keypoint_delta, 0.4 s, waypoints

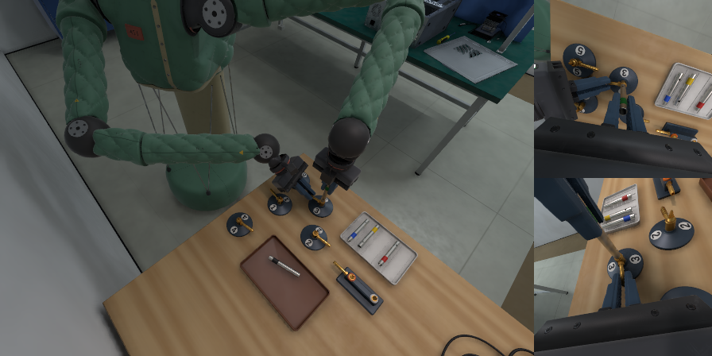R 154 704 425, 70 61 -38, -59 19 -78, 8. L 191 624 398, 0 100 1, 72 0 -69, 12. Camera 735, 2 82 57, 100 -2 0

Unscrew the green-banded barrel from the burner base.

R500500500496501494505498506 L500499500510499492490499509
